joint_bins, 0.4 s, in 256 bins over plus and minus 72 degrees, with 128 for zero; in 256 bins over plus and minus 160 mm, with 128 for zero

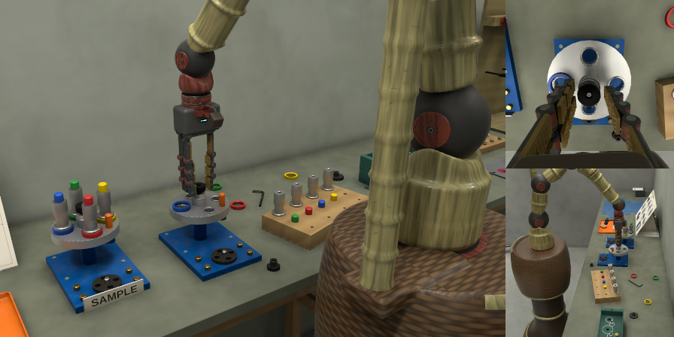R joints -18 11 36 96 0 37 16, 525 164 157, 0 0 -100, 4 -100 0, 40. Torso joints 268. Base. Camera -416 675 618, 76 -53 -37, -57 -82 1

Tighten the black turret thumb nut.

128 128 128 128 128 128 47 77 128 128 128 128
